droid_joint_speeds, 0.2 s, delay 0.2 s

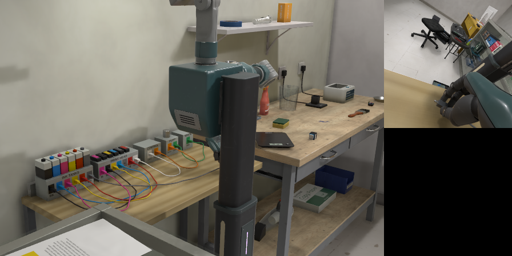R joints 69 81 -114 124 -88 80 57, 176 -304 38, -6 -8 -99, -97 25 4, 4, tips 14 36 125, 23 56 126, 3 54 125, -10 42 56, -22 41 51. Torso joints 797. Base. Camera -877 1162 746, 62 -73 -29, -76 -65 2

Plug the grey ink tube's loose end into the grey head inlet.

[0.06, -0.05, 0.06, 0.14, 0.01, 0.14, 0.09, 1.00, 0.000, 0.000, 0.000, 0.000, 0.000, 0.000, 0.000, 0.000, 0.000, 0.000, 0.000, 0.000, 0.000, 0.000, 0.000, 0.000, 0.000, 0.000, 0.00]
